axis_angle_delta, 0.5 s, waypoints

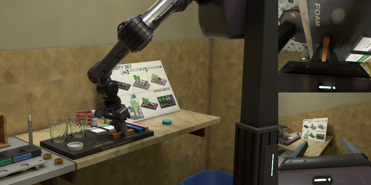R 358 -407 1039, 70 71 -7, 71 -70 -3, 110. L 268 382 835, 11 -35 -93, 95 31 0, 28. Base. Camera -1122 1031 1290, 87 -45 -18, -46 -89 0

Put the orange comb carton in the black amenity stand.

right position: 0.0 0.0 0.0
left position: 1.7 0.3 3.3; rotation: 0.10 0.17 0.98 5.8; gripper: 5.4
base: 0.0 0.0 0.0
